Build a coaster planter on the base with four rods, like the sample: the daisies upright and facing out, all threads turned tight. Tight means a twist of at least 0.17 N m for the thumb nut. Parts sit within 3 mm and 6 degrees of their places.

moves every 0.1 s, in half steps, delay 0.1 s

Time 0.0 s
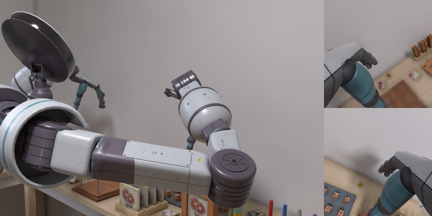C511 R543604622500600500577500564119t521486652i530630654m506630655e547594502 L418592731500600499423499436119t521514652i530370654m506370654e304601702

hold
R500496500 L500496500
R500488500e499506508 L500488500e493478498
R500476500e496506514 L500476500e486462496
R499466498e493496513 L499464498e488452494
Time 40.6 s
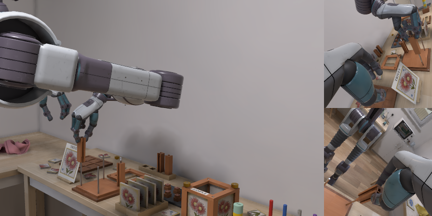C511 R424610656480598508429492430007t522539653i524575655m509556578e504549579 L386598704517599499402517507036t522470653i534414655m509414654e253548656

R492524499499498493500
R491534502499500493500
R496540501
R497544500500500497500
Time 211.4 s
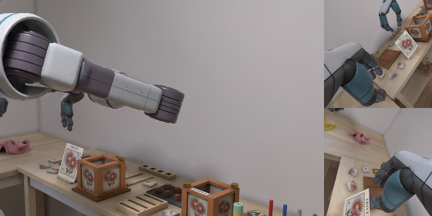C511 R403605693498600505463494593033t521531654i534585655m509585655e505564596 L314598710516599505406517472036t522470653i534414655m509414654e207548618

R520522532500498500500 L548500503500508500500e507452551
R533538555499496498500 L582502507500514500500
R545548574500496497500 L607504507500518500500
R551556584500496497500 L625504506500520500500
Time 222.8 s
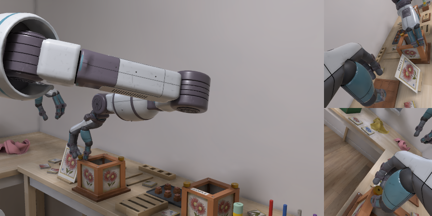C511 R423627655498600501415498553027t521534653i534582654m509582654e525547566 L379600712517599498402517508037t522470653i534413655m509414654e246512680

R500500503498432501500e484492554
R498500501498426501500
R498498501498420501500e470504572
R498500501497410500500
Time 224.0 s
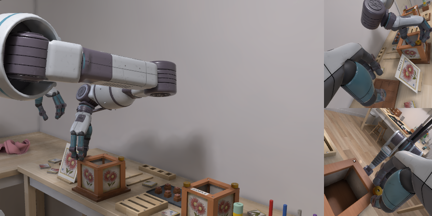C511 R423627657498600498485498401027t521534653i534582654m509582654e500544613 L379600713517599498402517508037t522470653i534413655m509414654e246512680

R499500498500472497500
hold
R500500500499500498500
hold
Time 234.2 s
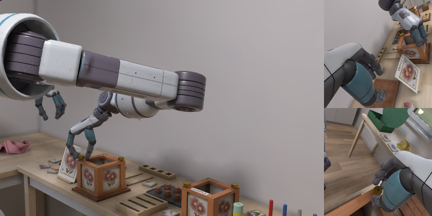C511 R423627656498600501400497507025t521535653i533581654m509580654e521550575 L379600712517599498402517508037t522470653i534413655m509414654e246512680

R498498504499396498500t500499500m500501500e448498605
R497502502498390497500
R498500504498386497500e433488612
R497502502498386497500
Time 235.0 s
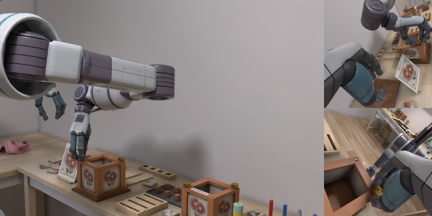C511 R423628657498600498488498401027t521534653i533581654m509582654e499547613 L378600713517599498402517508037t522470653i534413655m509414654e246512680

R502500499499498498500
hold
hold
R500500503t501503500i500498500m500497500
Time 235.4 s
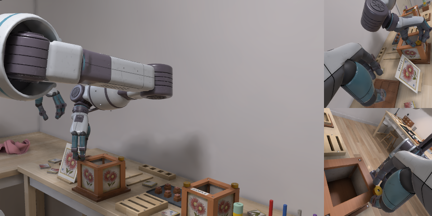C511 R423627656499600497493497400027t521534653i533581654m509582654e498547614 L379600712517599498402517508037t522470653i534413655m509414654e246512680

Rt501506500i500495500m500496500
Rt500506500i501492500m500496500
R500500500500504500500i500497500m500495500
R501500502500524500500t500503500i500502500m500501500
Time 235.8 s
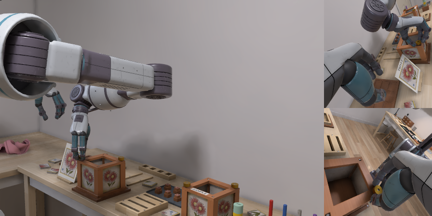C511 R423627657500600497493497400019t522539653i533577654m509579654e498547614 L379600713517599498402517508037t522470653i534413655m509414654e246512680

R501500502500548500500t501505498i499498499m500497498e525506470
R503500500500576500500t502518494i499490497m500491496
R505500496500598500500t503529488i498483494m499484493e556514423
R503500495501608502500t504530488i497482494m499485494
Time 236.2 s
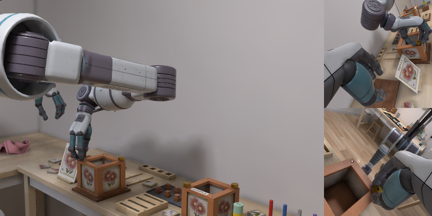C511 R423627657500600497469497405016t522541652i534577654m509578654e502549608 L378600713517599498402517508037t522470653i534413655m509414654e246512680

R503500495503608500500t504530488e565508395
R502500496501610502500
R502500496501608502500e556496390
R502500496502598503500
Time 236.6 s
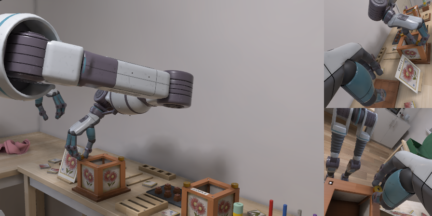C511 R423628656499600498407499463012t521543652i534575654m508575653e515550588 L379600713517599498402517508037t522470653i534413655m509414654e246512680

R499500496504584502500e536472423
R499502496501578502500
R498500497501572502500
R498500497501568502500t505528488e514522443
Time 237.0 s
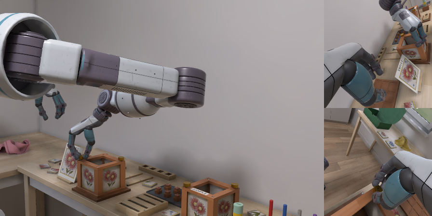C511 R423628656499600499404499527012t521543652i534575654m508575653e523546572 L379599713517599498402517508037t522470653i534413655m509414654e246512680

R498500497503566500500e503564436
R498502497503566500500e495582438
R498500497503568500500
R496500498502568499500
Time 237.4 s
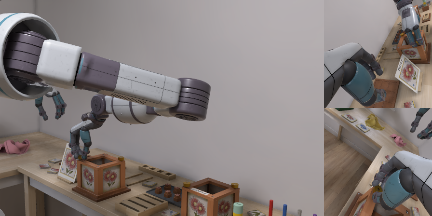C511 R423628655498600500428499569011t521543652i534575654m508575653e524556560 L379600713517599498402517508037t522470653i534413655m509414654e246512680

R497500500502550499500
hold
hold
R500500500502500499500t506528489i497485494m500488495
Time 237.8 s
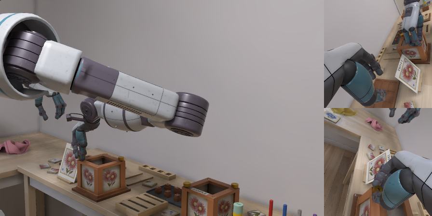C511 R423628655499600501456499590011t521543652i534575654m508575653e522564556 L379600713517599498402517508037t522470653i534413655m509414654e246512680

Rt505521493i498488496m500491497
Rt504517494i498490496m500493497
R498500501t501508498i499495499m500497499
R497500502500498500500t499500500i499500500m500500499
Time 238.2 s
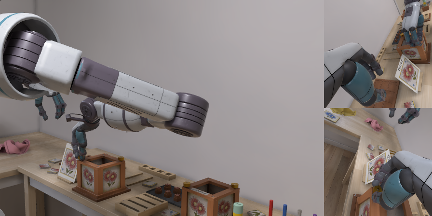C511 R423628655499600502456498590012t521542652i534575654m509575654e522564556 L379600713517599498402517508037t522470653i534413655m509414654e246512680

hold
R498500501500496500500t500501500i500501500m500501500
R500500500500488500500t500501499i500501500m500501500
R500500500500480500500t500500499i500502500m500502500
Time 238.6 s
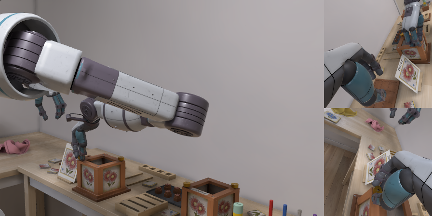C511 R423628656499600502454498589016t520540653i533576654m508576653e522564557 L379600713517599498402517508037t522470653i534413655m509414654e246512680

R500502500500464500500t500498499i500505500m500505500
R501500502500444500500t500497499i500504500
R501498502498434501500i500502500
R502498503498434501500t500498500m499500500e504444548
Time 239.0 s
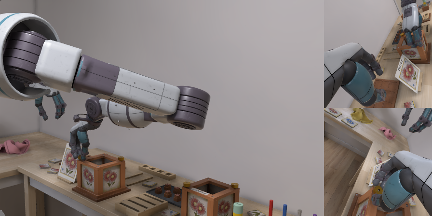C511 R423628655499600502432498574022t521538652i534580654m508581654e523558559 L379600712517599498402517508037t522470653i534413655m509414654e246512680

R502498503498434501500t500499501i500501500m500499500
R502498503498434501500t501499501m500500501
R501500502498432501500t501499501e485490558
R500498503497422500500t501499501m501501501
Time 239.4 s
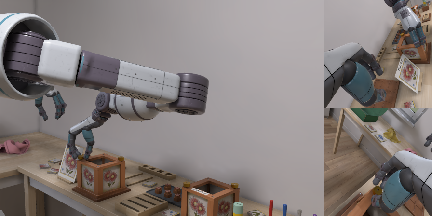C511 R423627656498600501406498533025t521536652i534581654m508581654e523550568 L379600713517599498402517508037t522470653i534413655m509414654e246512680

R500498503497414500500e468500582
R498500504497406500500
R498500504499396498500e448500605
R497500502499388498500
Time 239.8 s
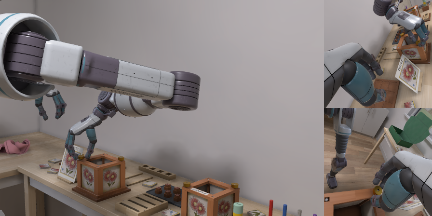C511 R423627656497600500404497473026t521535653i534581654m509582655e517550584 L379599713517599498402517508037t522470653i534413655m509414654e246512680

R497498502498386497500e434488610
R498500501498386497500
R498502501498386497500e432478594
R498504501498412497500
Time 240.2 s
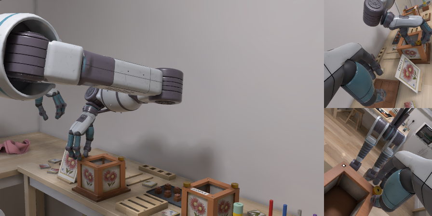C511 R423627657497600499455498411026t521535653i534581654m509582655e505549605 L379600713517599498402517508037t522470653i534413655m509414654e246512680

R498500501499456496500
hold
R502500499
hold
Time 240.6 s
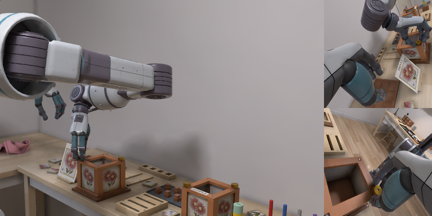C511 R423628657499600497493497400026t521535653i534581654m509582655e498547614 L378600713517599498402517508037t522470653i534413655m509414654e246512680

hold
R498500501t500502500i500499500m500498500
R500500503t500505500i500496500m500494500
R500498503
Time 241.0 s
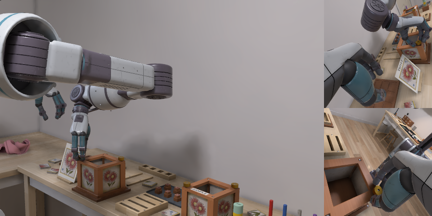C511 R423628657500600497493497400026t521535653i534581654m509581655e498547614 L379600713517599498402517508037t522470653i534413655m509414654e246512680

R501498502500502500500t500504500i500496500m500498500
R501500502500522500500t500504500i500495500m500500499
R503502500500548500500t500504500i500495500e525508470
R502502499500576500500t500505499i499497499m500495498
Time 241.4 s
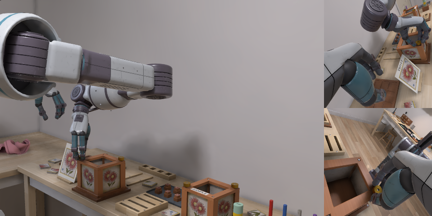C511 R423627657500600497487497401018t522540653i534577655m509579655e498547613 L379600713517599498402517508037t522470653i534413655m509414654e246512680

R503500498500598500500t502517494i498492497m499488496e556514423
R503500498501608502500t504529488i497486494m499483493
R503500498501608502500t504530487i498485494e565510395
R502500496501608502500i498484494m499484494
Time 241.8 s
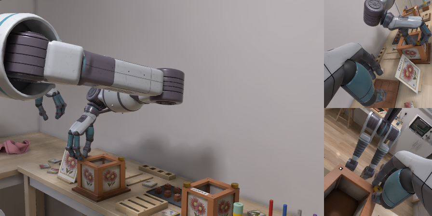C511 R423628657500600497429498430013t522543653i534576654m509576654e509550599 L379600713517599498402517508037t522470653i534413655m509414654e246512680

R501500494503606500500t504530488e557496391
R499498496504596502500
R499498496502586503500t504529488i496486495e536474423
R499500496502578503500t503527489i496487495m499487494
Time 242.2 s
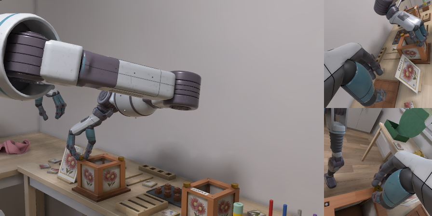C511 R423628656499600499400499498011t522543652i535574654m509575654e520550578 L379600713517599498402517508037t522470653i534413655m509414654e246512680

R498500497503572500500t503525491i497488496m499488495
R498500497503568500500t503524491m500489495e514524443
R498500497501566502500i498488496e503568436
R498500497501568502500t503523491e493584439
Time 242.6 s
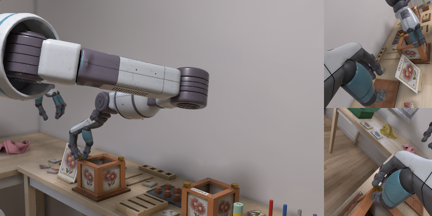C511 R423628656499600500411499546012t521543653i534575654m508575654e524548566 L379600713517599498402517508037t522470653i534413655m509414654e246512680

R496500498502568499500t503523492i497489497m499489496
R496500498503566498500t503522492i497489496
R497500500503546498500
hold
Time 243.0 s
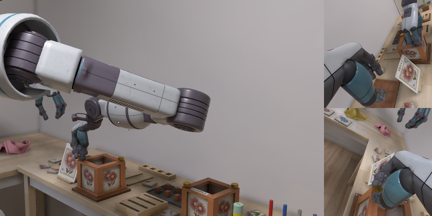C511 R423628655498600500448499586012t521543652i534575654m508575655e523562557 L379600712517599498402517508037t522470653i534413655m509414654e246512680

hold
hold
R498500501t503519494i498491497m500491496
R498500504500498500500t501508498i499496499m500496499
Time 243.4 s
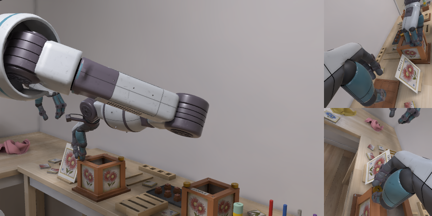C511 R423628655499600502456498590012t521542653i534575654m508575655e522565556 L379600713517599498402517508037t522470653i534413655m509414654e246512680

R498500504500496500500t500499500i500501500m500501500
R500500503500494500500
R498500501500488500500i500501500
R500500500500476500500t500501499i500501500m500501500
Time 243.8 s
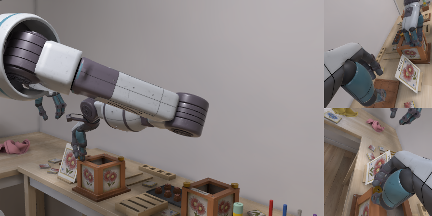C511 R423628656499600502453498588016t521539653i534576654m508576655e522564557 L379600712517599498402517508037t522470653i534413655m509414654e246512680

R500500500500456500500t500500499i500503500m500503500
R501500502499440498500t500496500i500505500m500506500
R501498502498434501500t500495500m501506499e507442541
R502498503498432501500t500495500i500503500
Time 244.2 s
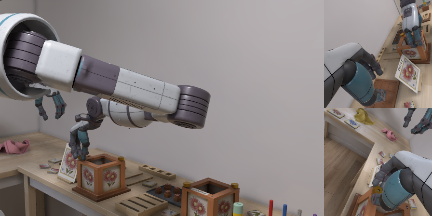C511 R423628656499600501430499571020t521538653i534578654m508579655e524558560 L379600712517599498402517508037t522470653i534413655m509414654e246512680

R502498503498432501500m501501500e496468549
R500500500497432500500t500499500m500499500
R500498503498428501500e483488562
R500498503498418501500m500499500
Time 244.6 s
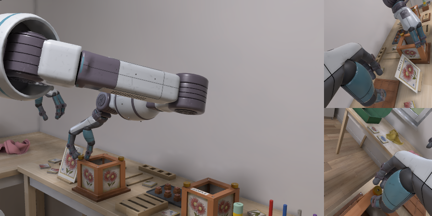C511 R423627656499600501404498529028t521533653i534581654m509583654e523551569 L379600713517599498402517508037t522470653i534413655m509414654e246512680

R500500503497410500500t500501500
R498502501496400498500e454504600
R498500504499392498500
R498498504499388498500e437490614
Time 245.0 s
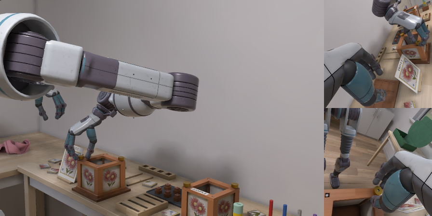C511 R423627656497600500406498465027t521534653i534581654m509582654e516551586 L379600712517599498402517508037t522470653i534413655m509414654e246512680

R497502502498386497500
R498500501498386497500e431480603
R498500501498392497500
R498500501498428494500
